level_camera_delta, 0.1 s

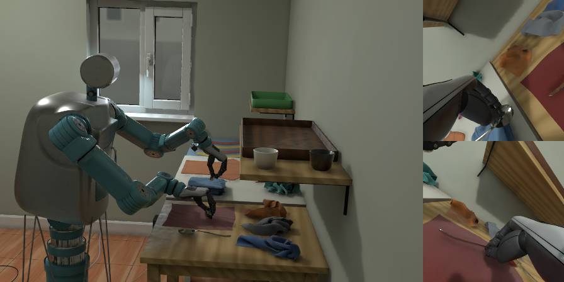R 27 683 1921, 56 82 -7, 77 -56 -31, 0, tips 15 42 124, 21 47 125, 5 47 125. L 41 592 2123, -5 99 15, -100 -5 -4, 0, tips 16 -38 123, 21 -50 125, 4 -51 125. Base. Camera 710, 1 21 98, 100 -4 0

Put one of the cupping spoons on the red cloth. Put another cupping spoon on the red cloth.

R500501500t503516494i499493497m500497498 L500500500t502490497i499508497m500502499
